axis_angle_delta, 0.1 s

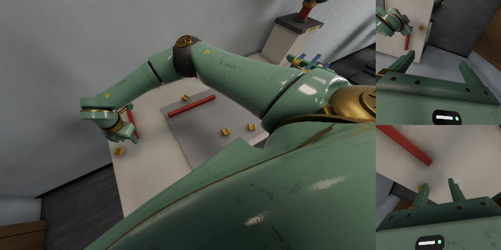R 442 41 86, 0 -2 -100, -73 -68 2, 48. L 471 250 440, 0 0 -100, 0 100 0, 110. Base. Head -34 59. Camera 117 -38 574, 43 -29 -85, -57 -82 0

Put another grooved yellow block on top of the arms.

right position: 1.2 5.0 -1.0; rotation: 0.20 -0.12 0.97 2.1
left position: 0.0 0.0 0.0
